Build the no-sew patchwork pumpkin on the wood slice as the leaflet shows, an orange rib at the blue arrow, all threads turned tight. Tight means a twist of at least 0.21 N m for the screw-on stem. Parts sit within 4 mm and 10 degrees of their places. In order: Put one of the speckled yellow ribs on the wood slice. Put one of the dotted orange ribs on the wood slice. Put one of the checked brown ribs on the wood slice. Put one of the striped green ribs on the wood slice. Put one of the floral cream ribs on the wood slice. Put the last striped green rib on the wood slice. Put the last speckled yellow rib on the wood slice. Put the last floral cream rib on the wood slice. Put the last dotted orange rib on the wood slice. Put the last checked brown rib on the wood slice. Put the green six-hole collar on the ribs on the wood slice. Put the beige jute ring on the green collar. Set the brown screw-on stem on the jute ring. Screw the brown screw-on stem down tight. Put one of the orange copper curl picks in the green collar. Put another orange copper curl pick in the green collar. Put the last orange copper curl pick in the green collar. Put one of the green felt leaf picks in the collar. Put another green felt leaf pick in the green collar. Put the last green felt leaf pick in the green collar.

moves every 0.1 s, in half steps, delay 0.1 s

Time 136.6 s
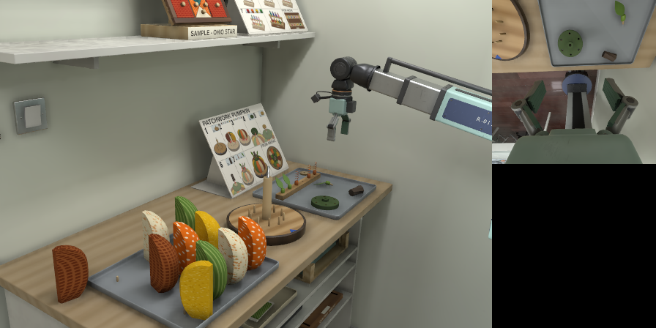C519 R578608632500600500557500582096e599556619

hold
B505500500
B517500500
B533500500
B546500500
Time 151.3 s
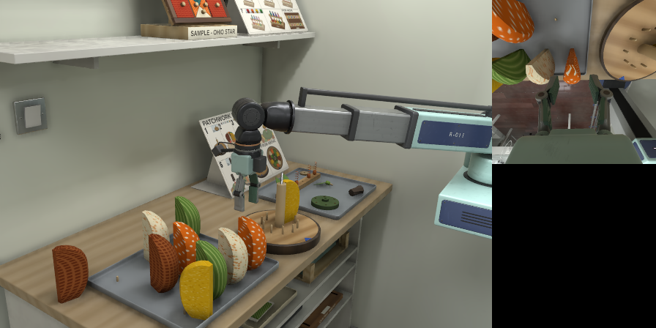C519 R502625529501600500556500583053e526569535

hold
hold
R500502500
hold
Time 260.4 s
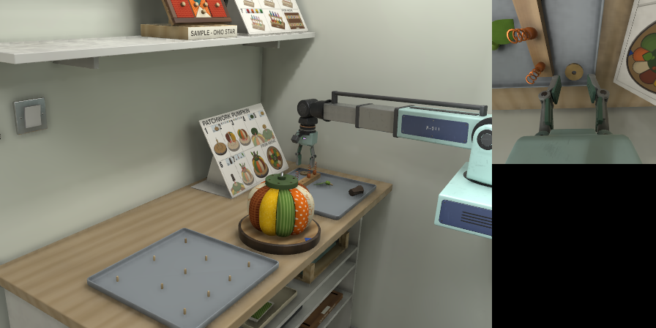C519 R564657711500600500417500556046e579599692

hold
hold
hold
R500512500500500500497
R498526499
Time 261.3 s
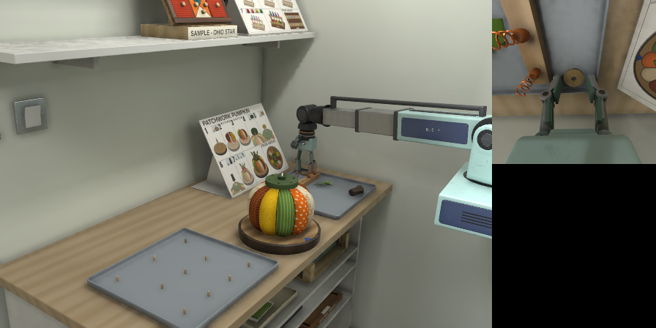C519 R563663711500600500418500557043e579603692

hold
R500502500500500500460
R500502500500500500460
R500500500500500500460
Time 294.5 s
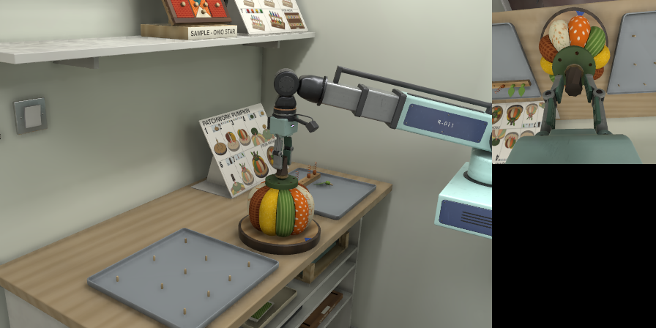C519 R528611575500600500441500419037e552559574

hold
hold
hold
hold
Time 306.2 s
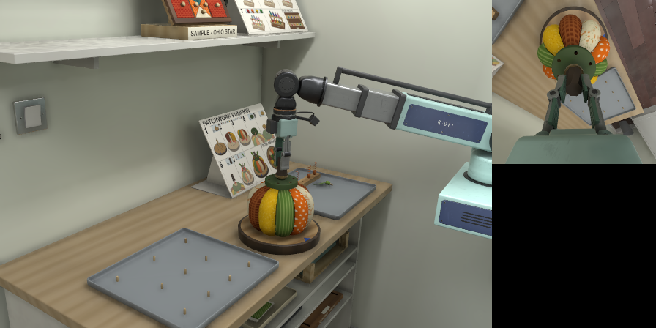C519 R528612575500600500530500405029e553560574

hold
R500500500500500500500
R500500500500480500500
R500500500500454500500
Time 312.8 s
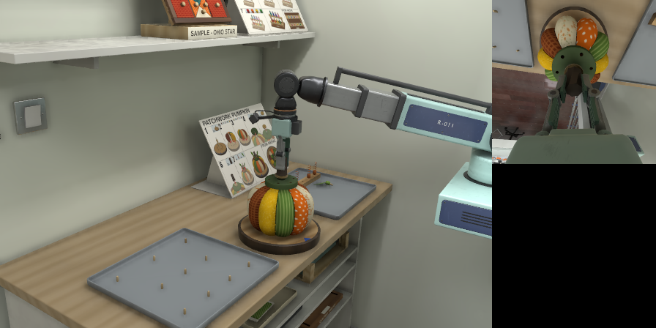C519 R528612575500600500543500590025e552560574

R497500501500552500500
R499500502502552501500
R499500502502552501500
R499500502502554501500
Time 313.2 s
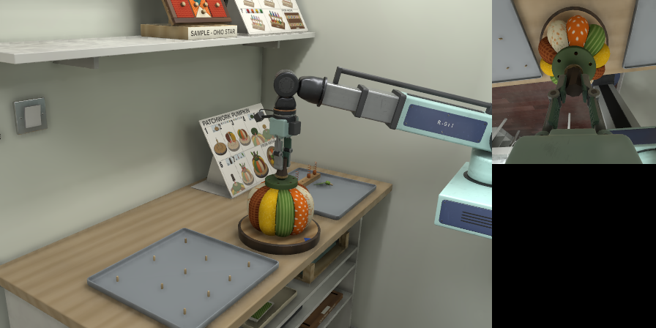C519 R528612575500600500567500574024e552560574

R499500502502554501500
R499500502500554500500
R499500502500554500500
R499500502500554500500
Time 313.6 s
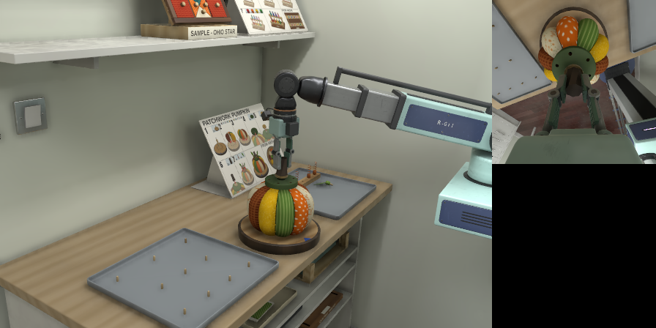C519 R528612575500600500586500552024e552560574

R499500502500554500500
R499500502500554500500
R499500502500552500500
R500500500500496500500
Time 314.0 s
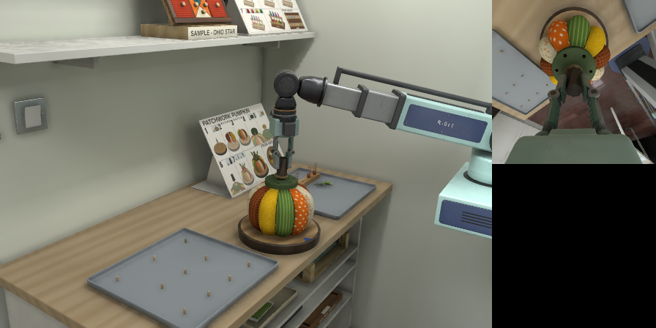C519 R528612575500600500597500525024e553560574

hold
hold
hold
hold
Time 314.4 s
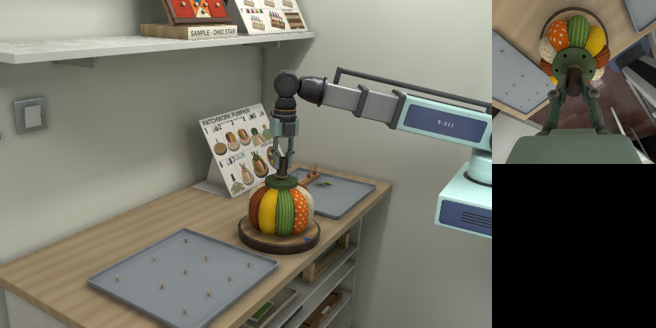C519 R528612575500600500596500528024e553560574

R500500500500516500500
R500500500500532500500
R500500500500532500500
R500500500500522500500
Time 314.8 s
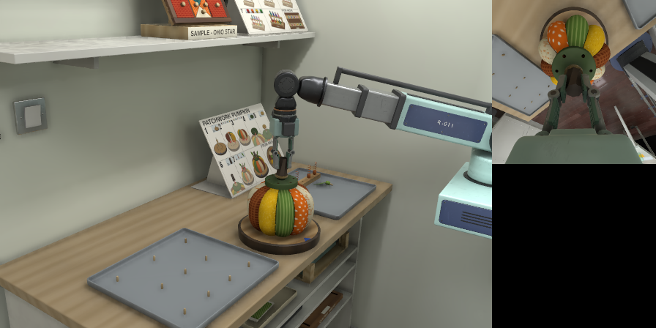C519 R528612575500600500598500521024e553560574

hold
hold
hold
hold
R500500500500502500514
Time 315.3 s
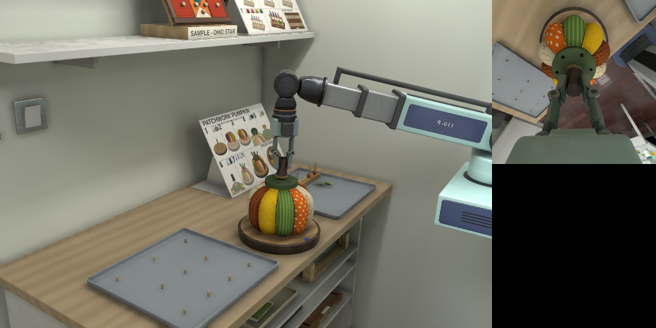C519 R528612575500600500599500515024e553560574

hold
hold
hold
hold
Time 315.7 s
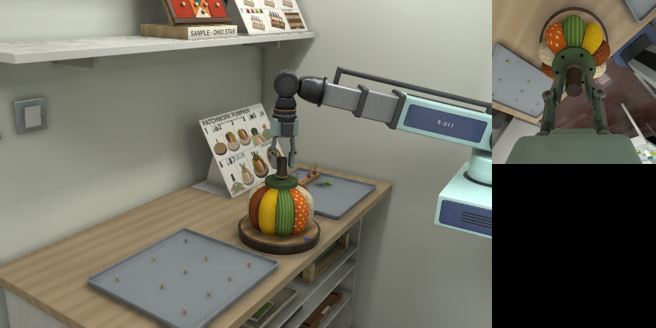C519 R528612575500600500599500514038e553560574

hold
R500478500
R501456503
R504436516
R508436534500496500489
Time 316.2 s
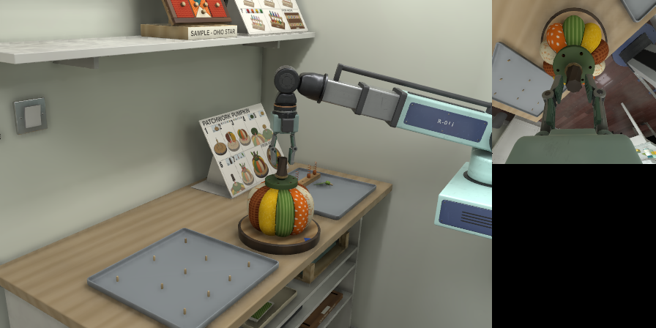C519 R528608575500600500599500514038e553558574

R514464563500490500500
R522498593500482500500
R528532620500472500500
R533552638500464500500
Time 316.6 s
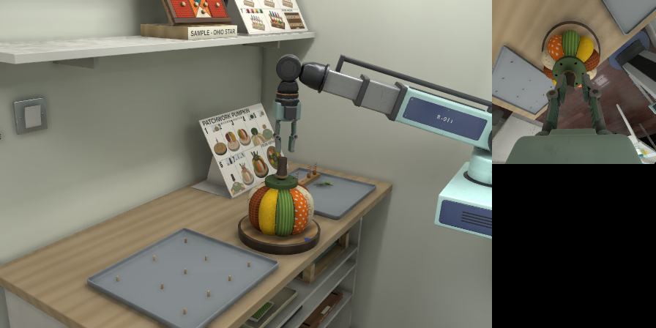C519 R530603586500600499598500520027e554552581

R536562647501458498500
R537564652503456499500
R536564654502456501500
R536566654502456501500
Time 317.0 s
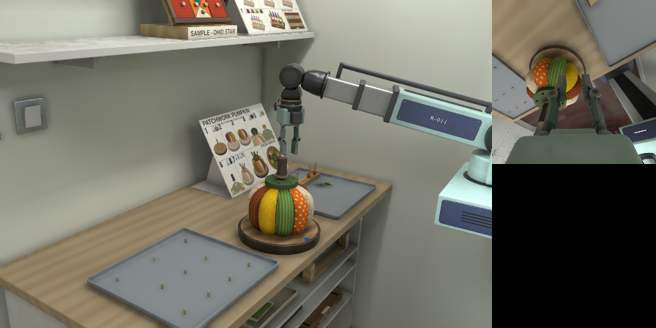C519 R536612609500600499591500542027e559559600

R538566654502456501500
R538566654502456501500
R538566654500456500500
R537564652501456498500
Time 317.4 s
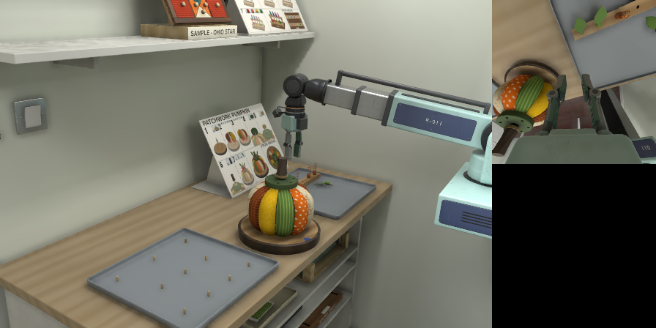C519 R542623633500600499578500562027e564568620

R536564649501456498500
R534564642502460501500
R531566623502470501500
R524568598502480501500
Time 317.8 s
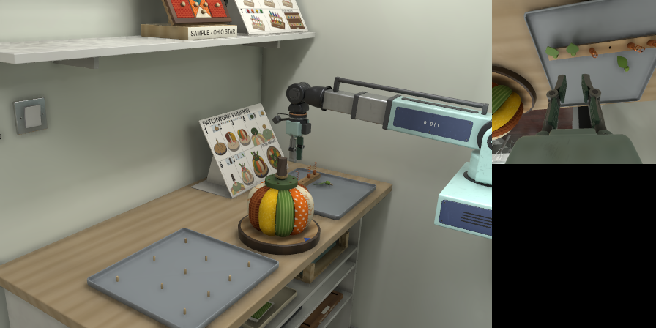C519 R548633657500600499562501579027e568577641

R516566564
R508558534
R504538514
R501520504
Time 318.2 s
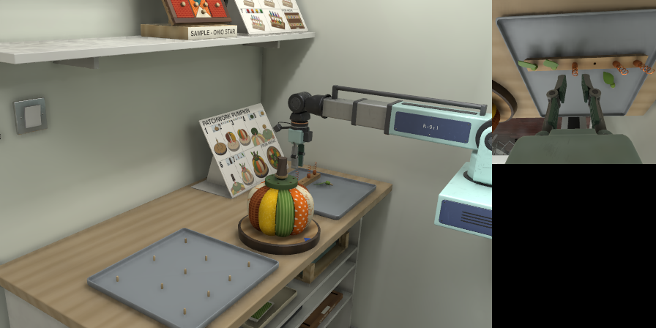C519 R550643667500600499557500582027e570586652

R499508502500498500500
R500502500
hold
hold
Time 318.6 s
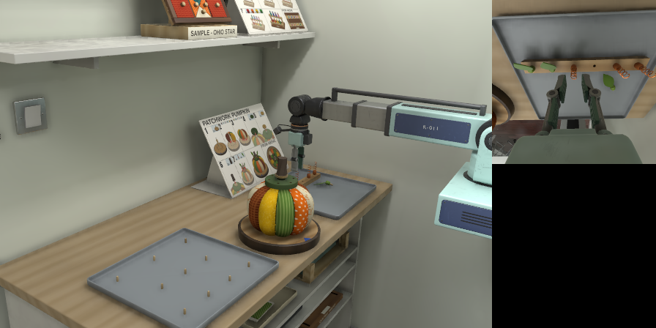C519 R550645668500600500556500583027e570588652

R501518498502502501500
R501538498
R501558498
R500568500
R500564500
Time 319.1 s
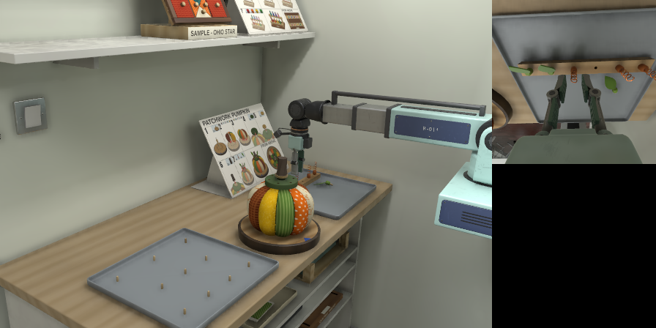C519 R550650667500600500557500582027e570592652

R500554500
R500534500
R500518500
hold
